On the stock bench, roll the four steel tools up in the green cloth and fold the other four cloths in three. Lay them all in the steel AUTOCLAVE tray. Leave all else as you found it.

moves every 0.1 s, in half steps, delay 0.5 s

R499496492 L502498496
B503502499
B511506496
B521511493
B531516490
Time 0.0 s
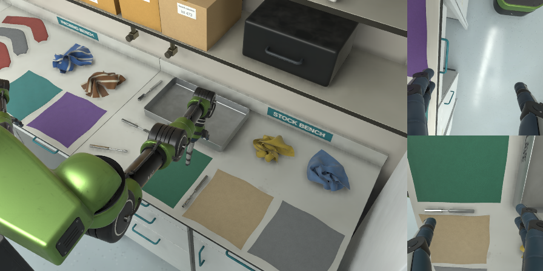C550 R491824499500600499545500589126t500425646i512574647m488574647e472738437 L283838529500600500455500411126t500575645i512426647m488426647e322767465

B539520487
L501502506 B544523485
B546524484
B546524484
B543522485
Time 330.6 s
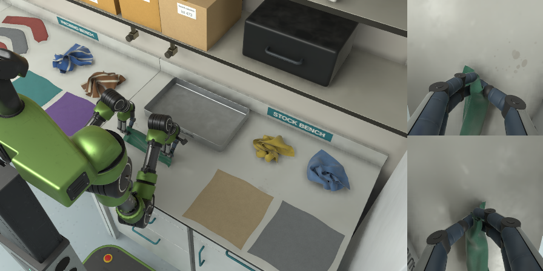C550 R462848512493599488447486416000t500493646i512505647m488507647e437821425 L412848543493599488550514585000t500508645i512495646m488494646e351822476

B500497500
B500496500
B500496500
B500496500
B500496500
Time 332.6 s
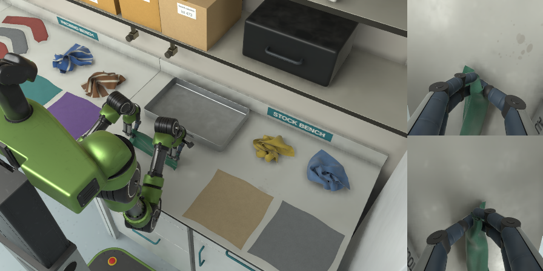C550 R469848507493599488447486416000t500493646i512505647m488507647e444821421 L418848539493599488550514585000t500508645i512495646m488494646e358822472

B500495500
B500495500
B500495500
B500496500
B500497500
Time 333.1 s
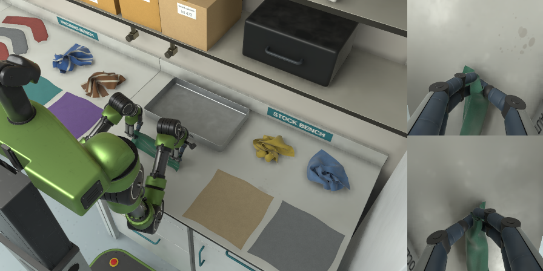C550 R471848506493599488447486416000t500493646i512505647m488507647e446821419 L421848538493599488550514585000t500508645i512495646m488494646e361822471

B500497500
B500497500
B500497500
B500497500
hold
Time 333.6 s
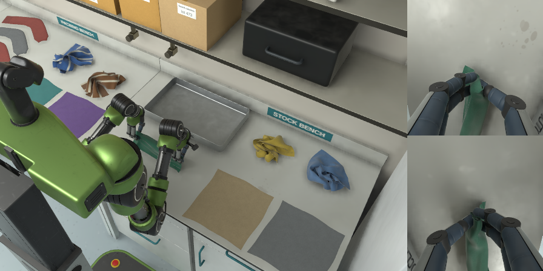C550 R473848504493599488447486416000t500493646i512505647m488507647e449821418 L423848536493599488550514585000t500508645i512495646m488494646e363822469

B500498500
hold
hold
hold
B500499500
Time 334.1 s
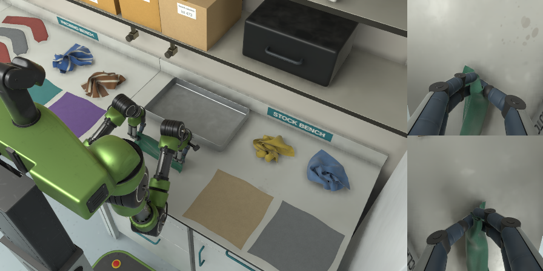C550 R474848504493599488447486416000t500493646i512505647m488507647e450821417 L424848535493599488550514585000t500508645i512495646m488494646e364822468

B500497500
hold
R502498496
hold
hold
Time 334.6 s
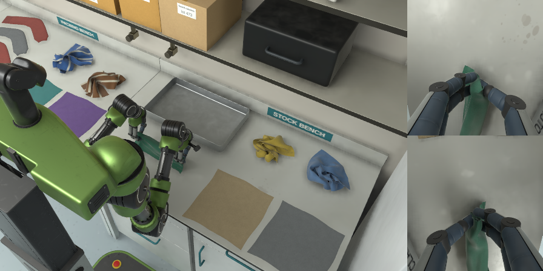C550 R475848503493599488447486416000t500493646i512505647m488507647e450821417 L425848535493599488550514585000t500508645i512495646m488494646e364822468

R500488504 L500488504
R505478508502500498500 L505478508504498498500
R510464515506500497500 L510464515
R516456522508500495500 L514456523508496497500
R521450532508500495500 L521450532508494495500
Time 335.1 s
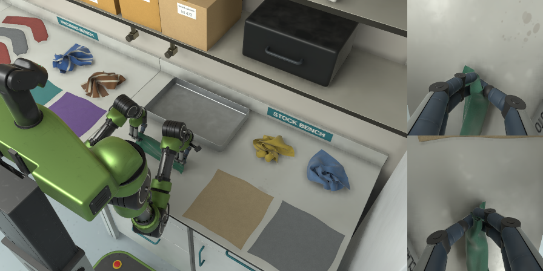C550 R476848503493599488447486416000t500493646i512505647m488507647e451821416 L426848535493599488550514585000t500508645i512495646m488494646e365822468

R526448542508500495500 L526448542510494495500
R531452551509500493500 L532452553511496493500
R536456559511500493500 L536456559513498493500
R541462562513500491500 L541462564513498491500
R543466564513502491500 L543466566513500491500
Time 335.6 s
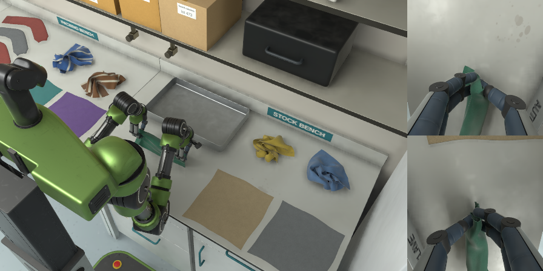C550 R477844505494599490447489416000t500493646i512505647m488507647e451820419 L427844537494599490549512586000t500508645i512495646m488494646e367821470

R543472566513502491500 L543472566513500493500
R543478568513500493500 L543476568513500493500
R545482570515500492500 L543482568513500493500
R545488570515500492500 L543488570513500491500
R545492570515500490500 L543494570515500490500
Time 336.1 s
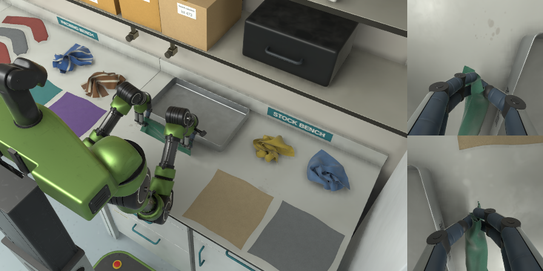C550 R483835516498600496447496415000t500493646i512505647m488507647e454817428 L433835547498600497547503588000t500508645i512495646m488494646e373818477

R545498570515500490500 L543498570515500490500
R545502570515500490500 L543502570515500490500
R543508568515500490500 L541506570515500490500
R543512568515500490500 L541512570515500490500
R543518566515500490500 L541518566517500490500
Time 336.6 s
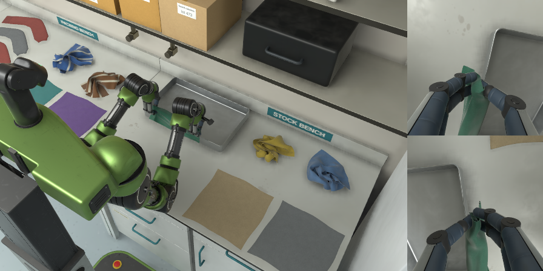C550 R492831530503600505447506416000t500493646i512505647m488507647e458813437 L442831561503600505547494588000t500508645i512495646m488494646e380814485

R541526562517500490500 L539526562517500490500
R536536555515500490500 L536536555515500490500
R529544543513500493500 L529542543513500491500
R521546530511500493500 L521546530511500491500
R514542521510500495500 L512542521509500493500
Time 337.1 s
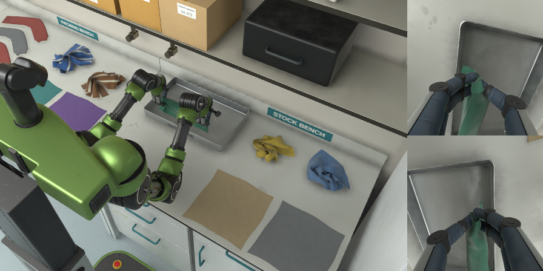C550 R501832544509599514447517417000t500493646i512505647m488507647e461809444 L451832576509599514547483587000t500508645i512495646m488494646e384810491

R507536511508500495500 L507536511508500495500
R504524504 L503522506
R502512500504500498500
L500502498
hold
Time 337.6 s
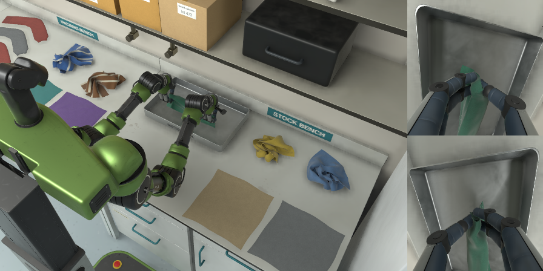C550 R509840556515596523449528419000t500493646i512505647m488507647e463806447 L459840588515596523545472585000t500508645i512495646m488494646e387807494

hold
hold
hold
R502502504504500498500 L502502504506500497500
R507508507508500495500 L505506510510498495500
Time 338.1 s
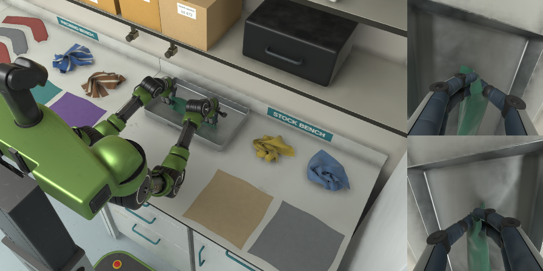C550 R510844557517595526449531419000t500493646i512505647m488507647e463806447 L460845589517595526545469584000t500508645i512495646m488494646e386808494

R509514509513500493500 L507514511513498493500
R509520507515500490500 L507518509515498490500
R504524502513500493500 L502524502513500491500
R498526496 L497524494
R493524489502500500500 L493524489502500500500
R490520483496500502500 L490520485496500502500
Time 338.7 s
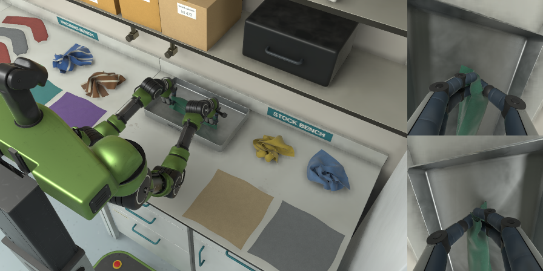C550 R511845558518594528450533420000t500493646i512505647m488507647e463806447 L460845590518594529544466583000t500508645i512495646m488494646e386808494

R488514479492500505500 L488516479492500505500
R485510475491500507500 L485512475490500505500
R483508474491500507500 L483506474491500507500
R483506474489500507500 L483506474489500507500
R483506474487500507500 L483504474487500509500
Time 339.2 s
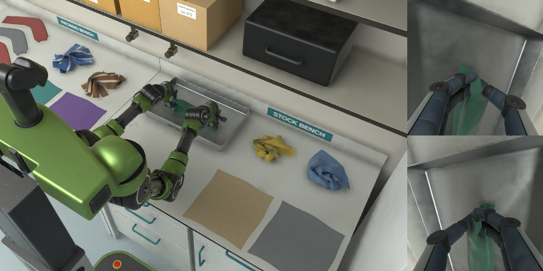C550 R511850559521592534451540422000t500493646i512505647m488507647e462808444 L461850590521592534543460581000t500508645i512495646m488494646e384810491

R485506475483500510500 L483506476483500510500
R485508475479500512500 L486506477479500512500
R486506477478500516500 L486506477477500514500
R488506477474500517500 L488506479474500517500
R488506479474500517500 L488506479474500517500
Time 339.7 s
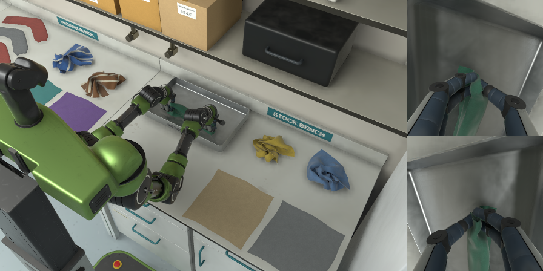C550 R508853554517595528450532420000t500493646i512505647m488507647e462809442 L458853586517594528544467584000t500508645i512495646m488494646e383811490

R490504481472500517500 L488504481472500517500
R490506483472500517500 L488506483472500517500
R490504485472500519500 L490504485472500517500
R490504485472500519500 L490506485472500519500
R493504487474500517500 L493504487472500519500
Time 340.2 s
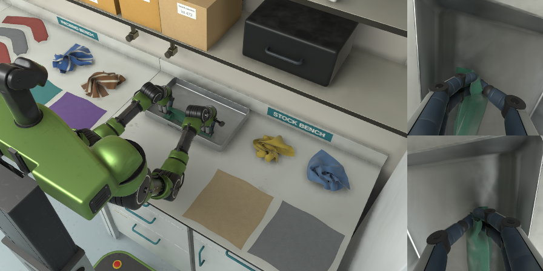C550 R505855549508599513447516416000t500493646i512505647m488507647e463808445 L455855581508599514546484587000t500508645i512495646m488494646e385809492

R493504487474500517500 L493504487472500517500
R493504489472500517500 L493502489474500517500
R493504489474500517500 L491504489474500517500
R495500492481500512500 L493502493481500512500
hold
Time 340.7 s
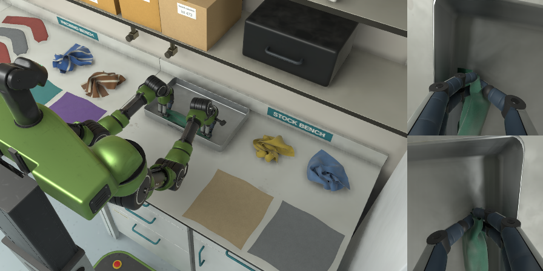C550 R503856546496600494447493416000t500493646i512505647m488507647e466802452 L453856578497600494547507588000t500508645i512495646m488494646e390804498

hold
hold
L498498496
hold
hold
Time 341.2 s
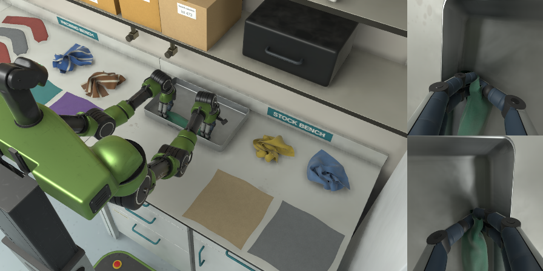C550 R502857544486597478449474418000t500493646i512505647m488507647e470793460 L452857576486597478545526585000t500508645i512495646m488495646e396795506

R497498494496500502500 L498500496498500502500
R497498492492500503500 L495498494494500505500
R497498490490500505500 L495498492493500507500
R497498490490500505500 L495498490491500507500
R495498490490500505500 L493500489491500507500
R495496490492500505500 L495498490490500505500
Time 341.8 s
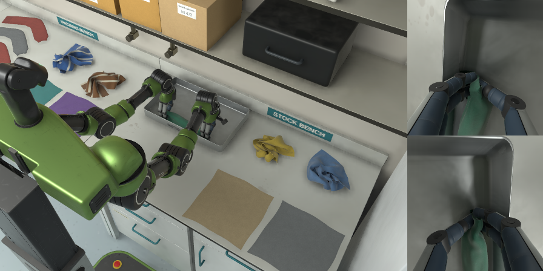C550 R502857544485596477449473419000t500493646i512505647m488507647e470792461 L452857576486596477545527585000t500508645i512495646m488495646e396794507

R495498490494500505500 L495498492
R497498494496500502500
hold
hold
hold
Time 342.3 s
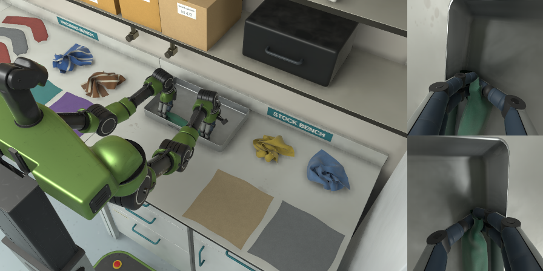C550 R501857543482594472450467420000t500493646i512505647m488507647e471789464 L451857575482594472544533584000t500508645i512495646m488495646e398792509

hold
hold
hold
R497498494
hold
